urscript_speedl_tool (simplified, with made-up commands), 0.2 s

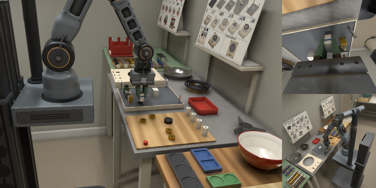R 21 434 1008, -1 100 0, -97 -1 -23, 17. Base. Camera 501, 2 40 92, 100 -5 0

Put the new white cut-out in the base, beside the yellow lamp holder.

speedl(in_tool([0.002, -0.001, 0.023, 0.00, 0.00, 0.00]), a=5)
rq_move(254)
set_base([0.000, 0.000, 0.00])
